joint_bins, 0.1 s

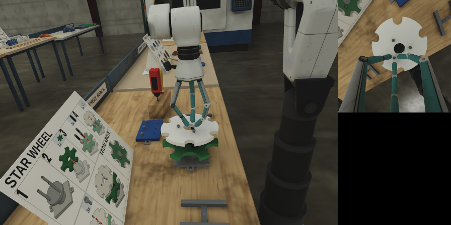R joints 105 13 -114 113 -84 66 66, 329 56 155, 0 0 -100, -87 -50 1, 19, tips 0 -16 199, 14 8 199, -14 8 200. Torso joints 476. Base. Camera 265 684 515, 19 -87 -45, -98 -17 -9

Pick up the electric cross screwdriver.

128 128 128 128 128 128 128 28 128 128 128 128 128 128 128 128 128 128 128 128 128
